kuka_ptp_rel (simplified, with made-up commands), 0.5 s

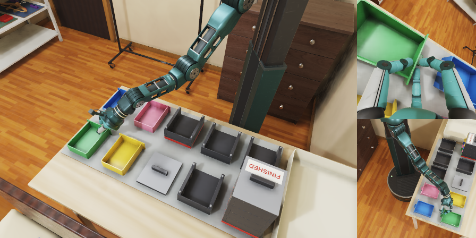R joints -31 40 52 -14 -40 145, 679 247 48, 55 -34 -76, -53 -85 0, 17, tips 0 -18 150, 14 8 149, -14 8 149. Torso joints 690. Base. Camera 434 975 900, -8 -65 -76, -99 11 1

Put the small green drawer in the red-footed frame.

PTP_REL {A1 0.03, A2 0.00, A3 -0.77, A4 -0.19, A5 0.76, A6 0.25}
GRIP(23.8)
SET_thumb({thumb_x 0.0, thumb_y -6.4, thumb_z 4.5})
SET_index({index_x 9.1, index_y 5.7, index_z 5.8})
SET_middle({middle_x -9.1, middle_y 5.7, middle_z 5.8})
